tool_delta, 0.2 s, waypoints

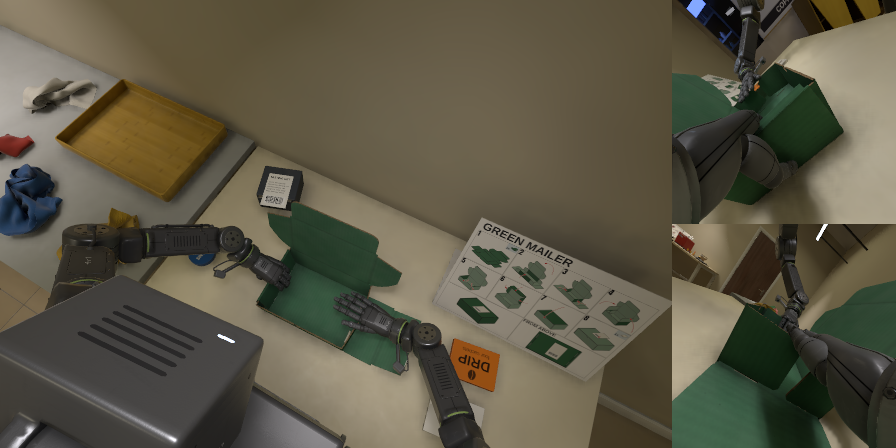R 58 1012 231, -50 85 19, -71 -52 47, 25, tips 46 87 62, 23 121 81, 4 129 86, -15 122 82, -33 103 72. L -161 1014 334, 16 99 -7, -88 17 44, 14, tips 13 -27 103, 16 -53 105, 3 -54 105, -10 -55 102, -23 -54 91. Base. Camera 1036, 1 89 46, 100 -1 0

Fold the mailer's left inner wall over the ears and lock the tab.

R500500501500500500501t502500500i500499500m500500500r500499500l500500500 L500501500500500500487t504473488i500519492m501509497r500502499l500502500 B500500500
